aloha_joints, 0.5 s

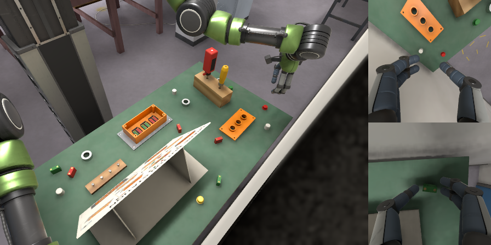R joints 17 29 44 39 -74 55, 652 -324 889, 27 -9 -96, 0 -100 10, 42, tips 0 -30 145, 12 29 147, -12 29 147. L joints 20 38 59 -40 -108 -80, 611 479 1067, 0 0 -100, -62 78 0, 40, tips 0 29 145, 12 -28 146, -12 -28 146. Torso joints 816. Base. Camera 736 -222 1604, -37 48 -79, 74 67 6
[0.341, 0.664, 1.036, -0.692, -1.877, -1.399, 0.32, 0.000, 0.029, 0.145, 0.012, -0.028, 0.146, -0.012, -0.028, 0.146, 0.292, 0.508, 0.763, 0.677, -1.299, 0.964, 0.33, 0.000, -0.030, 0.145, 0.012, 0.029, 0.147, -0.012, 0.029, 0.147, 0.816, 0.000, 0.000, 0.000]

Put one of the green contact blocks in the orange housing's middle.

[0.341, 0.664, 1.037, -0.692, -1.878, -1.400, 0.32, 0.000, 0.029, 0.145, 0.012, -0.028, 0.146, -0.012, -0.028, 0.146, 0.291, 0.511, 0.749, 0.679, -1.290, 0.956, 0.18, 0.000, -0.019, 0.145, 0.012, 0.017, 0.147, -0.012, 0.017, 0.147, 0.816, 0.000, 0.000, 0.000]
